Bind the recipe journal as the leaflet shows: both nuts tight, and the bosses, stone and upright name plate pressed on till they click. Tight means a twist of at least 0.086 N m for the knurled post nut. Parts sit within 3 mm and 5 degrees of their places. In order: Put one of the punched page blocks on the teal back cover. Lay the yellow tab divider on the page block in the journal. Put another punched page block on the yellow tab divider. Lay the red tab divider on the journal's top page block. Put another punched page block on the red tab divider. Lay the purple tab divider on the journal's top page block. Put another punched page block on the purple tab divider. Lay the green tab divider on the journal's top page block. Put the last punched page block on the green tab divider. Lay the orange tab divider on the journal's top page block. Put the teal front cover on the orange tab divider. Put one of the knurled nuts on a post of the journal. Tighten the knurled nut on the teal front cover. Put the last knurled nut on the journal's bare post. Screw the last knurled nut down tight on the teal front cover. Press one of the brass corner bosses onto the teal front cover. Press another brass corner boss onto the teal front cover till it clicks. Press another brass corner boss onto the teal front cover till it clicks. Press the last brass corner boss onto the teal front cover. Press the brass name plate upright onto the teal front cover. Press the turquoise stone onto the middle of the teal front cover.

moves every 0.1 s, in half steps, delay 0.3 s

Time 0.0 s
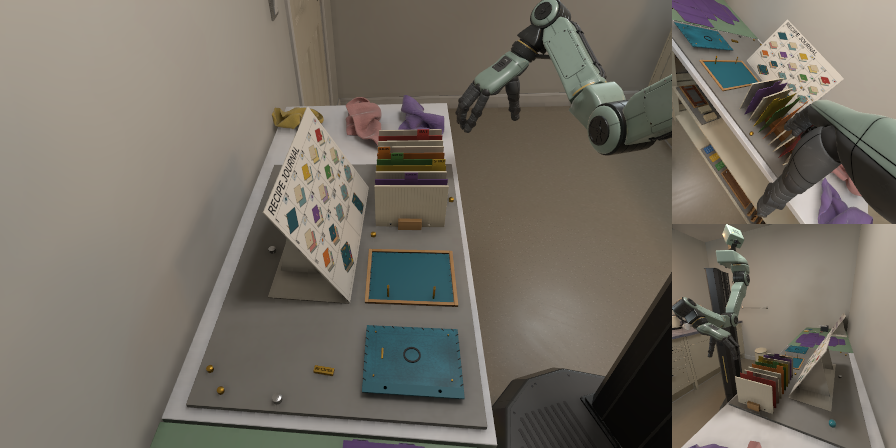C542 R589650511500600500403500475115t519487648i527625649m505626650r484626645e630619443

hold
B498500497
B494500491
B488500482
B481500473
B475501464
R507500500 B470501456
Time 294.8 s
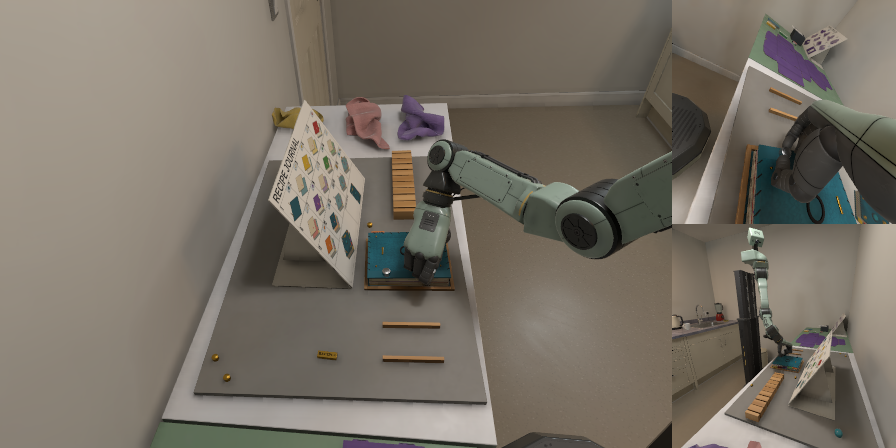C542 R537691418499600498452497413003t523539627i524571630m508552587r487549577e589616376

R503500502502594501500i501491497m500500496r500501497
R503500502502590501500m500500496r500501497
R503500502502588501500
R503500502502580501500m500501497r500501497
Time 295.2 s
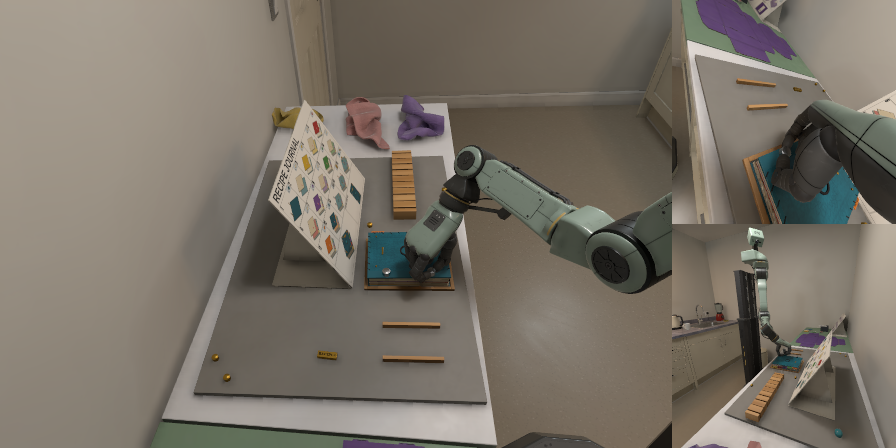C542 R537691418498600499413498451002t523540628i525571630m508552582r487549573e598623365

R503500502502570501500
R503500502502564501500
R502500501502560501500m500501498r500501498
R502500501502554501500
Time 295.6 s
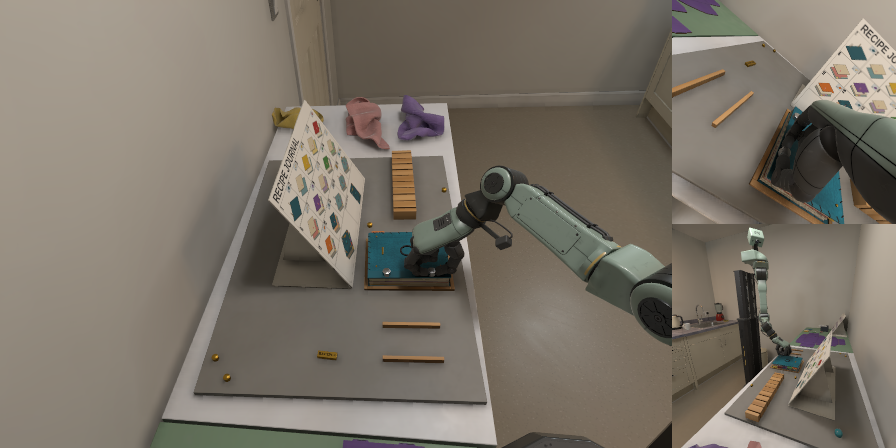C542 R537691418498600500401498512003t523540628i525571631m508552578r487550570e608628346

R503500500502550501500
R503500500503548500500
R503500500503546500500
R503500500502546501500
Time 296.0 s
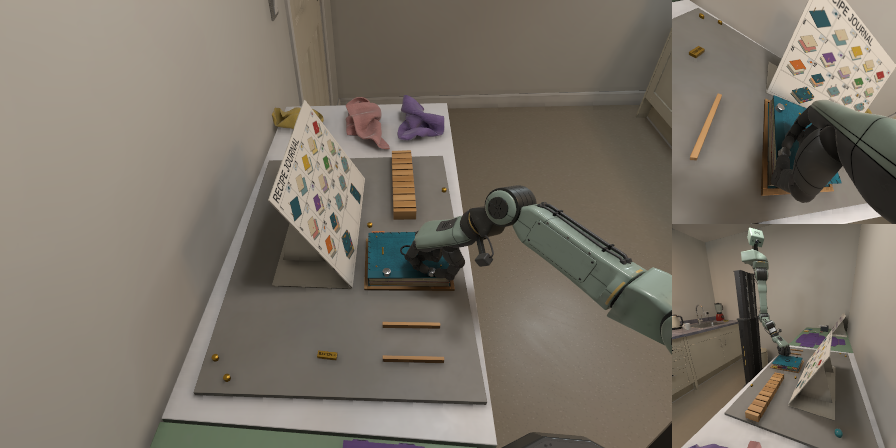C542 R538691418498600501415498553003t523539628i525570630m508554576r487551567e613630335

R503500500500546500500
R500500500500544500500
R500500500500546500500
R501500498500548500500
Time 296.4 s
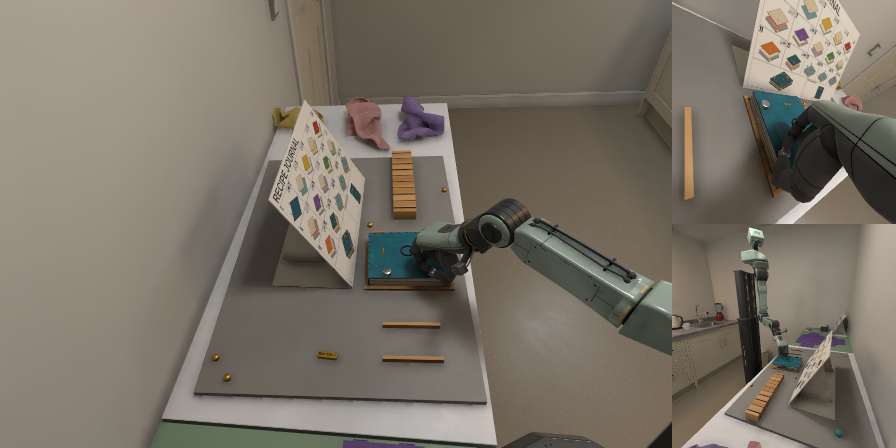C542 R538691418498600503440497580003t523539628i525570631m508554575r487551567e616630330

R501500498500548500500
R501500498500550500500
R501500498498554499500
R501500498498560499500
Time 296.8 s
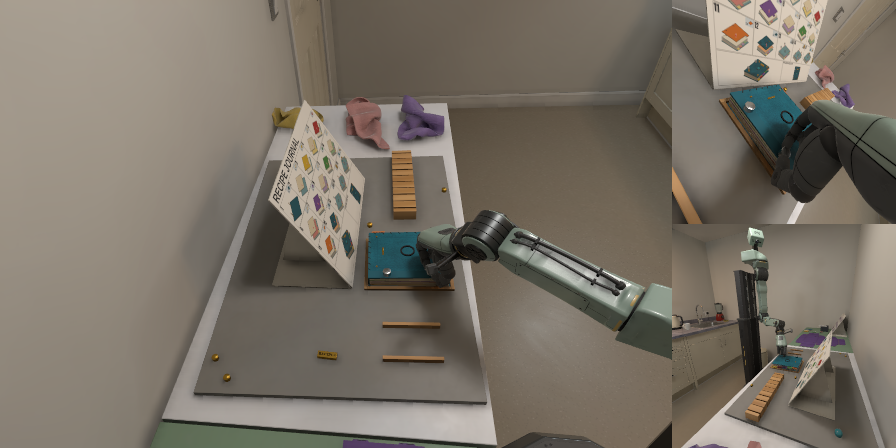C542 R538691418499600503472497596004t523539628i525570630m508554575r487551567e616630330

R501500498500564500500
R500500497500570500500
R500500497498578499500
R498500499498582499500
